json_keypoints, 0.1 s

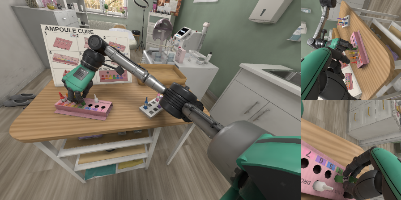R 604 12 891, 33 21 -92, -67 74 -7, 8, tips 15 36 124, 24 57 126, 6 60 125, -10 43 56, -22 41 51. L 540 314 1008, 59 -21 -78, 32 95 -1, 61, tips 15 5 124, 15 -99 126, 6 -44 74, -10 -40 66, -21 -39 60. Base. Head -30 28. Camera 188 -45 1198, 63 -44 -65, -48 -87 12
{"right": {"points": [564.9, -13.7, 1001.2, 613.4, 1.2, 891.6, 594.6, 22.0, 889.7], "thumb": [15.1, 35.5, 124.1], "index": [24.1, 57.2, 125.9], "middle": [6.3, 60.1, 125.4], "ring": [-10.4, 43.2, 55.5], "little": [-21.9, 41.4, 50.7]}, "left": {"points": [468.5, 338.9, 1101.2, 552.5, 352.6, 1007.4, 526.6, 275.7, 1008.0], "thumb": [15.2, 4.9, 124.4], "index": [15.2, -98.7, 125.5], "middle": [6.3, -43.8, 74.3], "ring": [-10.0, -40.3, 65.7], "little": [-21.1, -38.6, 59.5]}, "base": [0.0, 0.0, 0.000], "head": [-0.520, 0.490]}

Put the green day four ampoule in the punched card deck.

{"right": {"points": [565.2, -16.7, 988.2, 611.1, 3.3, 878.7, 597.7, 18.1, 877.6], "thumb": [16.0, 46.3, 120.8], "index": [22.7, 51.0, 123.9], "middle": [6.0, 54.2, 123.1], "ring": [-10.2, 42.6, 55.6], "little": [-21.5, 41.4, 50.6]}, "left": {"points": [468.5, 338.9, 1101.2, 552.5, 352.7, 1007.4, 526.6, 275.6, 1008.1], "thumb": [15.2, 5.9, 124.2], "index": [14.8, -98.8, 125.5], "middle": [6.3, -43.5, 73.7], "ring": [-10.1, -40.3, 65.7], "little": [-20.7, -38.6, 59.7]}}
